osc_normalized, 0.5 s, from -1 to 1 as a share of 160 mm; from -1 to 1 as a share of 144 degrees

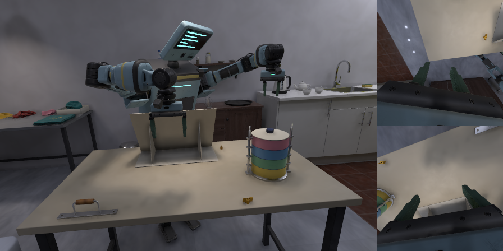R 555 -291 1045, 0 0 -100, -55 -84 0, 104. L 555 322 1128, -9 12 -99, -79 -61 0, 50. Base. Camera 1196 -609 1287, -81 51 -29, 55 84 -5

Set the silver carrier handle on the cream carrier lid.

[-0.078, -0.798, -0.309, 0.001, 0.001, 0.010, -0.90, 0.000, 0.000, 0.000, 0.000, 0.000, 0.000, 0.08, -0.001, -0.002, 0.000]
